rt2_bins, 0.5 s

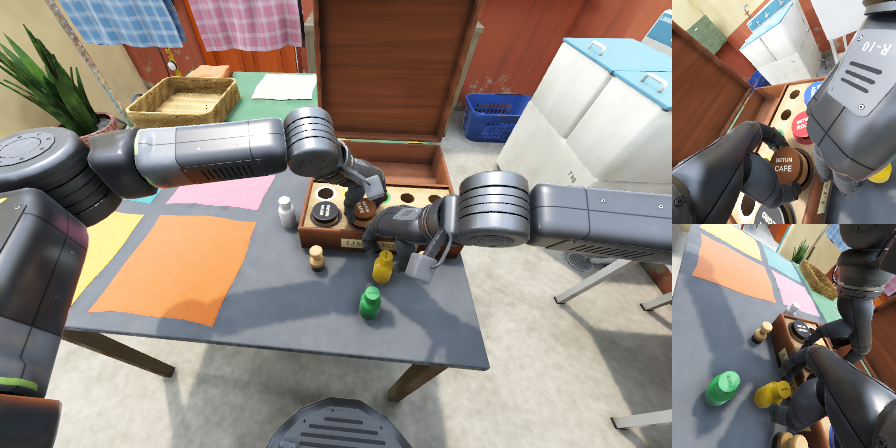R 413 -58 872, 0 0 -100, 65 76 0, 40, tips 15 20 124, 24 74 125, 6 74 125, -10 41 66, -21 40 59. L 515 -12 889, 0 0 -100, -74 68 0, 48, tips 16 -16 125, 24 -79 126, 6 -79 125, -10 -43 56, -22 -42 51. Base. Head 5 42. Camera 144 7 1282, 64 6 -77, 9 -100 -1

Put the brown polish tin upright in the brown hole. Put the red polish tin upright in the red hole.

0 128 128 128 128 128 128 150 128 128 128 128 128 128 128 128 128 128 128 128 128 128 128 128 129 120 128 128 128 166 128 128 128 128 128 128 128 128 128 128 128 128 128 128 128 128 128 128 128 128
